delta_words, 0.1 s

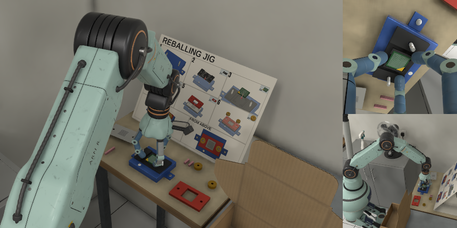R -25 765 829, -8 100 -5, -65 -9 -75, 42, tips 0 -30 146, 25 15 146, -25 14 146. Camera 1608, 2 59 80, 100 -4 0

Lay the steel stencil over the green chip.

R up 5 open 6t500498500i503502500m497502500
